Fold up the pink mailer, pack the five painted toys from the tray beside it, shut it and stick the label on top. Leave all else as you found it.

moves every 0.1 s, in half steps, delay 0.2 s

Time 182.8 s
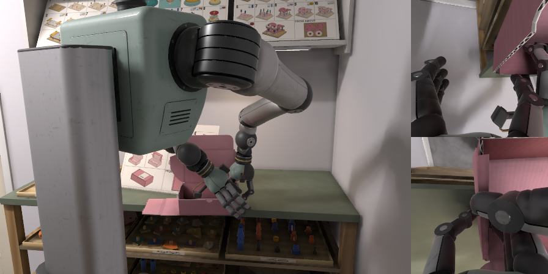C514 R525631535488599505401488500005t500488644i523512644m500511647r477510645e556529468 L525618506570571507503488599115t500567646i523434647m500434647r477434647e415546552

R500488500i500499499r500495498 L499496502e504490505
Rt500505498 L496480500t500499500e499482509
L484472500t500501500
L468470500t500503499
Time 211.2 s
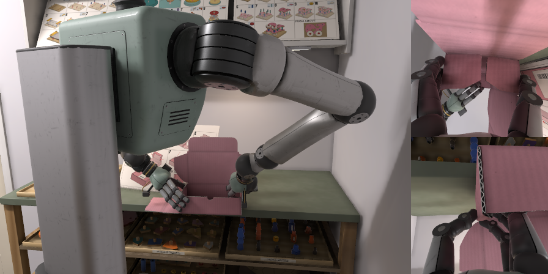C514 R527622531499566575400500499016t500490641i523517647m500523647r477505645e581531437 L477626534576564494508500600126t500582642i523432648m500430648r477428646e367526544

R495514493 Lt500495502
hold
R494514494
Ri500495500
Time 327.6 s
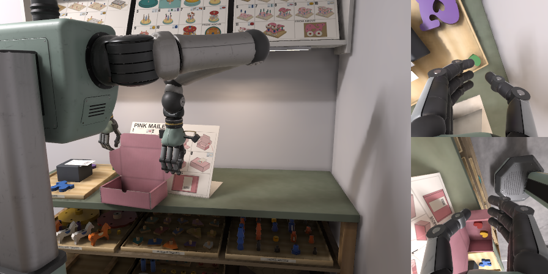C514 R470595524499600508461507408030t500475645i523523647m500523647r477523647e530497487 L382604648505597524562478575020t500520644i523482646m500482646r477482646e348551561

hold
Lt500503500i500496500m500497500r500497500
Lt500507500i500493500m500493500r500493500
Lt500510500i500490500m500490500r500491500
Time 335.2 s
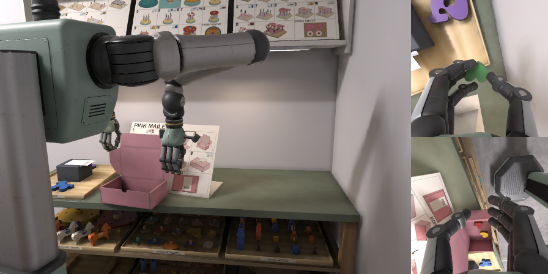C514 R470595525499600508461507408030t500475645i523523647m500523647r477523647e530497487 L383603646500598521554482582037t500522644i523486644m500468648r477490643e346541566

Lt500485495i500501500m500526492r500499500e492470512
Le494470512
L500498498e494470510
Le496470510
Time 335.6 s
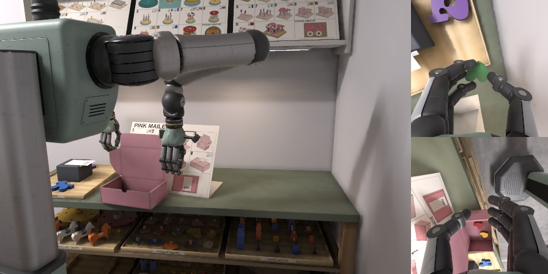C514 R470595525499600508461507408030t500475645i523523647m500523647r477523647e530497487 L382603646500598521554482583037t500523644i523486644m500469647r477488643e343536568

Le498468510
Le500468510
L500496496e500474506
Le502474506
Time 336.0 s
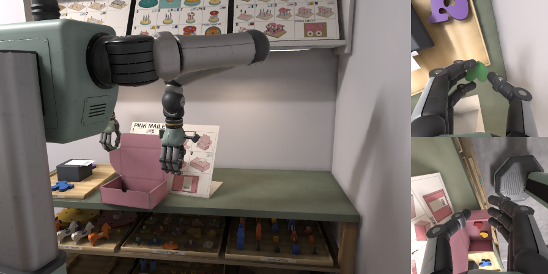C514 R470595525499600508461507408030t500475645i523523647m500523647r477523647e530497487 L382603646500598521553482583037t500523644i523486644m500469647r477488643e341529570

L500498496e502470506
Le504470506
Le504470506
Le508468506
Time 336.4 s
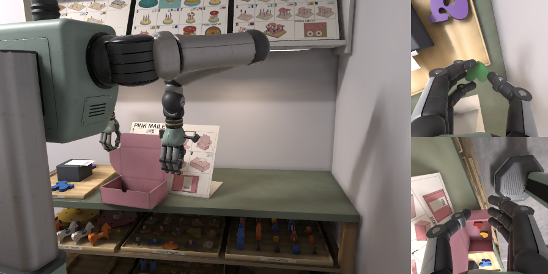C514 R470595525499600508461507408030t500475645i523523647m500523647r477523647e530497487 L382603646500598521553482583037t500523644i523486644m500469647r477488643e339524572

L500500494e506460506
L498496496500502498500t500483494m500527491r500501500e506466508
Lt500484494e510472506
L495496482498490498500t500485495i500499500m500526492r500500501e494474500
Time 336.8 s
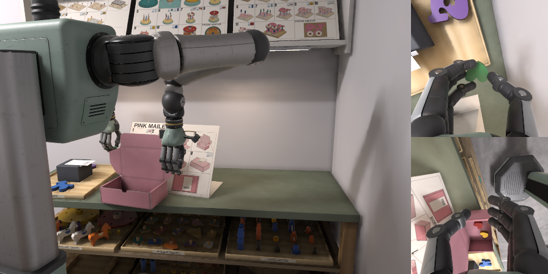C514 R470595525499600508461507408030t500475645i523523647m500523647r477523647e530497487 L382603646500598521554482582037t500523644i523486644m500469647r477488643e339517573

L487498452498470494500r500499500e460484497
L480500427496456492500e438502490
L478496419496452492500t500482493i500501500m500528491r500501499
L476498419496450492500t500479492i500503500m500529490r500503499
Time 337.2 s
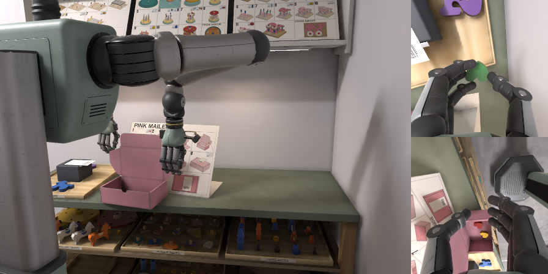C514 R470595525499600508461507408030t500475645i523523647m500523647r477523647e530497487 L380603637500598520536481591037t500523644i523486644m500469647r477488643e330513572

L478498421496450492500t500476490i500505499m500531489r500504498
L480500421494450490500
L482498423496452490500t500475489i500506498m500533488r500504499
L478498421496450492500t500475490
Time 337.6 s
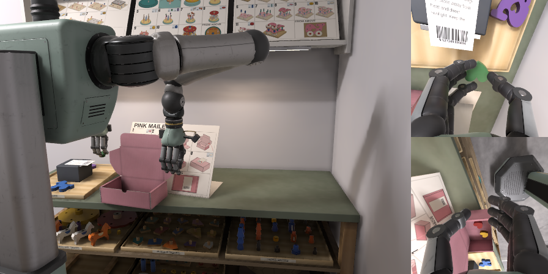C514 R470595525499600508461507408030t500475645i523523647m500523647r477523647e530497487 L375603618500598518494482598036t500523644i523486644m500469647r477491642e316516568

L478498419494450492500
L480498421494452490500
L480498423496452492500
L484498424496452492500e472486485
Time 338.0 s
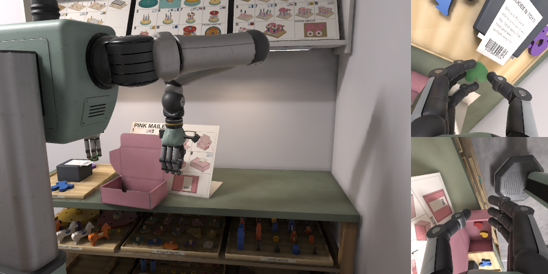C514 R469595525499600508461507408030t500475645i523523647m500523647r477523647e530497487 L371603603500599515462486591036t500523644i523486644m500469647r477494641e306518562

L494500422494452492500e480474491
L506498418494450490500t500476491m500532489r500499501e488472496
L521498415496450490500e502470504
L529498415496450492500e520468515
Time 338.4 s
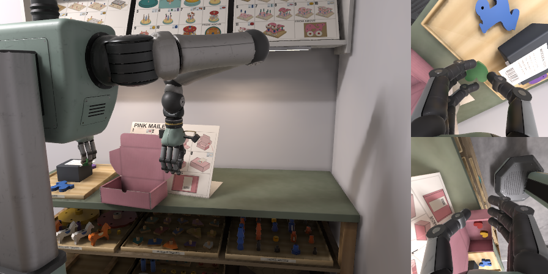C514 R469595525499600508461507408030t500475645i523523647m500523647r477523647e530497487 L369603587502599513430492571036t500523644i523486644m500469647r477494642e300513559

L537498415494450492500t500477491i500505499e531472521
L548498421494456494500t500478491i500504499e551480530
L564498432494470496500t500479492m500531489r500499500e577478538
Re498500502 L580500440492482500500t500480492e601476545
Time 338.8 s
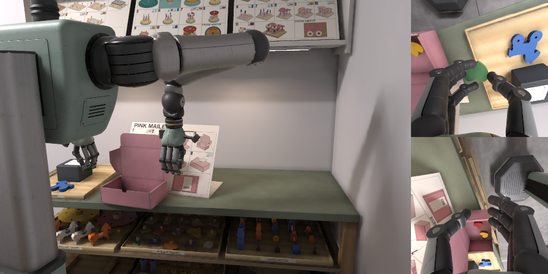C514 R469595525499600508461507408030t500475645i523523647m500523647r477523647e530497487 L377603569503599512410498543036t500523645i523486644m500469647r477493642e306507564

L589502455490492502500i500503499r500498500e615488541
L597500461490498504500t500480493m500530490e619490534
Re498494502 L599500463490500504500e625482524
L595504469492496502500e612488513
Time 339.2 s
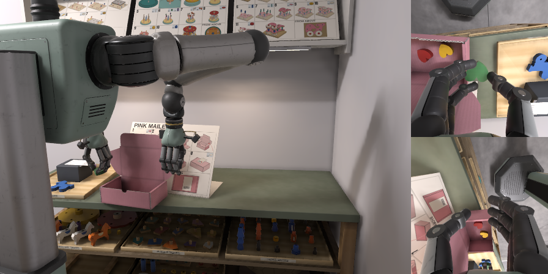C514 R470595525499600508461507408030t500475645i523523647m500523647r477523647e530496487 L399603557501600504406500535037t500523645i523486644m500469647r477491642e330504572

L584508484496488500500
L574512502502478496500
L553526520508466494500
L533540527510464494500
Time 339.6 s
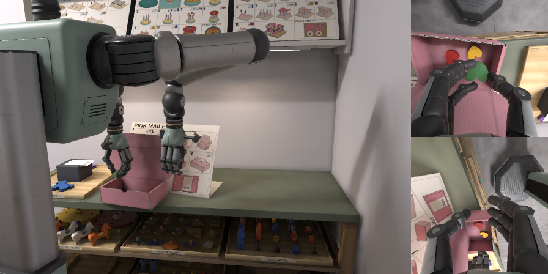C514 R470595524499600508461507408030t500475645i523523647m500523647r477523647e530496487 L416606555501600503403500526037t500523645i523486644m500469647r477491642e351504574

L517556519508480496500
L506566508
L500570502502500498500
L498562500
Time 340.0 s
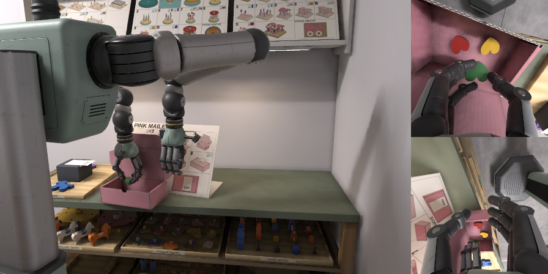C514 R470595525499600508461507408030t500475645i523523647m500523647r477523647e530496487 L421619559502600508401502510037t500523645i523486644m500469647r477491642e357512573

L496546498
L498526498
L498510498
hold
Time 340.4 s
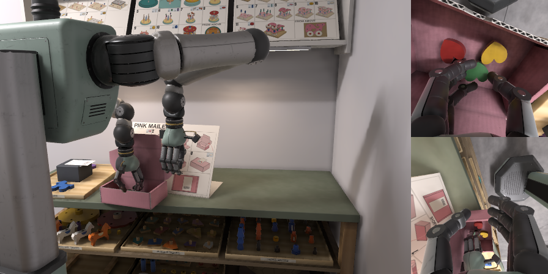C514 R470595525499600508461507408030t500475645i523523647m500523647r477523647e530496487 L421628559503600508401502510037t500523645i523486644m500469647r477491642e358520572

hold
Lt500488496i500501500m500518495
Lt500499500i500501500m500502500
Lt500501500i500499500m500499500
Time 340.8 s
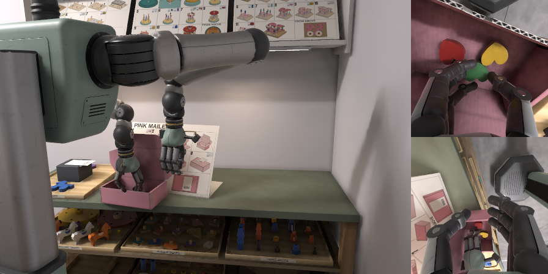C514 R470595525499600508461507408030t500475645i523523647m500523647r477523647e530496487 L421628559503600508401502510037t500523645i523486644m500469647r477491642e358520572

Lr500499500
Lt500500499i500498500m500499500r500498500
Lt500502500i500495501m500498500r500494501
Lt500506500i500490501m500495499r500489502
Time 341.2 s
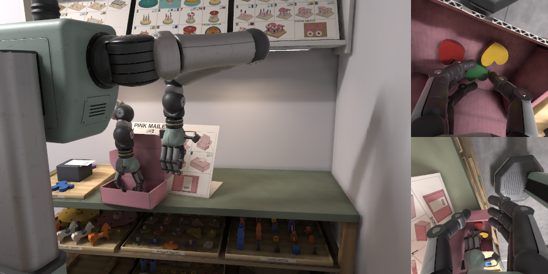C514 R470595525499600508461507408030t500475645i523523647m500523647r477523647e530496487 L421629559503600508401502510040t500525645i523485644m500467648r477490642e358520572

Lt500509500i500486502m500493499r500482503
Lt500511500i500484502m500491499r500481503
Lt500512500i500485501m500490500r500481502
Lt500512500i500486501m500489500r500484501
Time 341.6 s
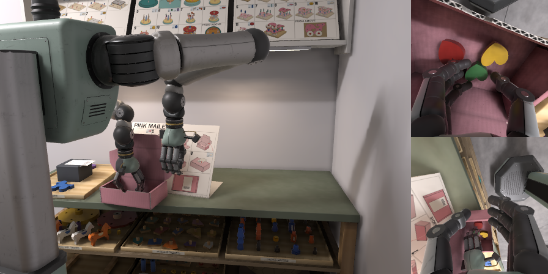C514 R470595525499600508461507408030t500475645i523523647m500523647r477523647e530496487 L421628559503600508401502510053t500532645i523472646m500461647r477474645e358520572

Lt500513500i500487500m500489500r500486500
Lt500513500i500487500m500488500r500487500
Lt500513500i500487500m500488500r500487500
Lt500512500i500488500m500489500r500488500
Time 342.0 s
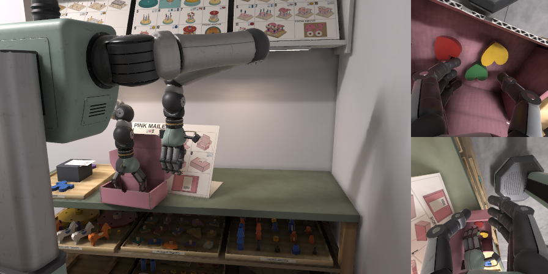C514 R470595525499600508461507408030t500475645i523523647m500523647r477523647e530496487 L421628559503600508401502510080t500546645i523456647m500448647r477456646e358520572

Lm500494500
Li500496500m500499500r500496500
hold
Lm500502500
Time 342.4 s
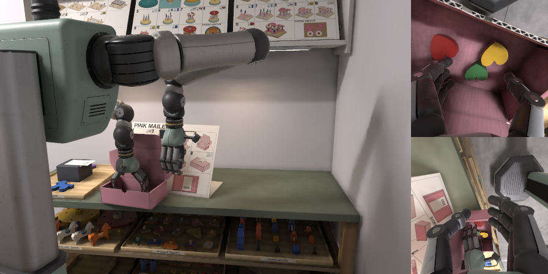C514 R470595525499600508461507408030t500475645i523523647m500523647r477523647e530496487 L421628559503600508401502510100t500557645i523444647m500438647r477444647e358520572

Lm500503500
hold
Lm500503500
Lm500503500
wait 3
L498484498
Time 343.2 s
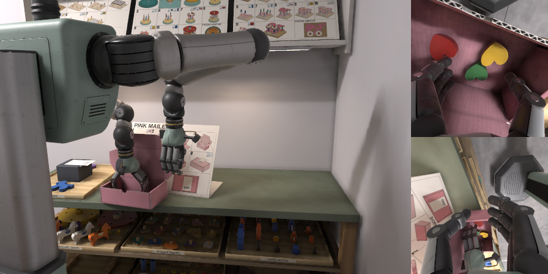C514 R470595525499600508461507408030t500475645i523523647m500523647r477523647e530496487 L421628559503600508401502510096t500557645i523444647m500443647r477444647e358520572

L498458498
L498430498
L496408494
L484410486496510502500
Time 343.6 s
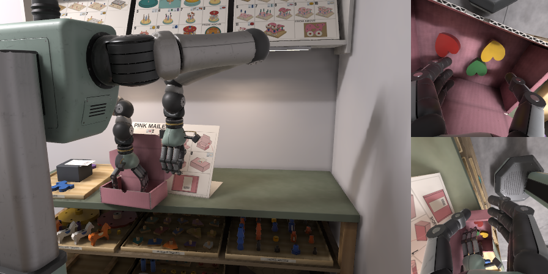C514 R470595525499600508461507408030t500475645i523523647m500523647r477523647e530496487 L421620559503600508401502510096t500557645i523444647m500443647r477444647e356515573

L471434471490530506500
L451462473490538506500
L430478488494530504500
L412488505500518502500e418482498
